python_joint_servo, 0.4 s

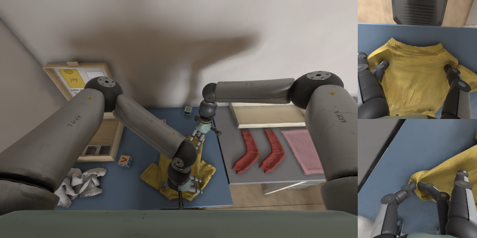R joints 87 24 -113 91 -67 -3 16, 523 -130 847, 0 -1 -100, -77 64 -1, 0, tips 0 -11 145, 23 87 141, 0 6 145, -23 87 141. L joints 83 1 -118 122 -70 -20 120, 259 -1 838, -1 1 -100, 0 100 1, 121, tips 0 70 145, 23 -100 131, 0 -69 146, -23 -100 132. Torso joints 787. Base. Head 0 52. Camera 130 -1 1506, 61 0 -79, 0 -100 0
right.servo_j([1.525, 0.425, -1.969, 1.586, -1.163, -0.054, 0.280])
right.gripper.move(0.000)
right.move_thumb(0.000, -0.011, 0.145)
right.move_index(0.023, 0.087, 0.141)
right.move_middle(0.000, 0.006, 0.145)
right.move_ring(-0.023, 0.087, 0.141)
left.servo_j([1.457, 0.009, -2.053, 2.135, -1.217, -0.346, 2.093])
left.gripper.move(0.121)
left.move_thumb(0.000, 0.070, 0.145)
left.move_index(0.023, -0.100, 0.131)
left.move_middle(0.000, -0.069, 0.146)
left.move_ring(-0.023, -0.100, 0.132)
torso.move(0.787)
base.move(0.000, 0.000, 0.000)
head.move(0.000, 0.909)

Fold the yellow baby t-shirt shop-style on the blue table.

right.gripper.move(0.039)
right.move_thumb(0.000, -0.030, 0.145)
right.move_index(0.023, 0.098, 0.133)
right.move_middle(0.000, 0.029, 0.147)
right.move_ring(-0.023, 0.100, 0.132)
left.servo_j([1.456, 0.009, -2.054, 2.133, -1.217, -0.346, 2.092])
left.gripper.move(0.120)
left.move_thumb(0.000, 0.070, 0.146)
left.move_middle(0.000, -0.068, 0.147)
left.move_ring(-0.023, -0.101, 0.131)
head.move(0.000, 0.910)
